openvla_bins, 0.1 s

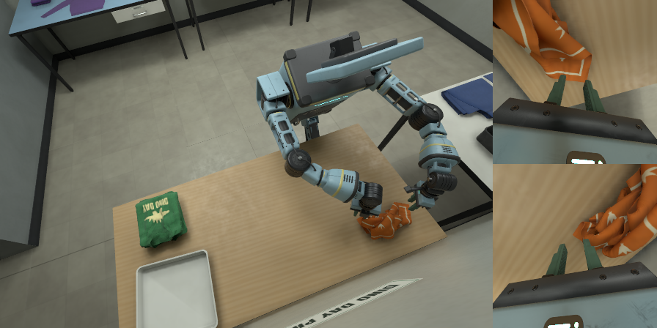R 528 235 1048, 19 56 80, 92 20 -35, 32. L 769 188 1054, 3 58 82, 32 -78 54, 34. Base. Camera 1131, -7 -49 -87

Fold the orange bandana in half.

128 129 129 127 128 127 67 129 129 131 131 126 122 80 128 128 128
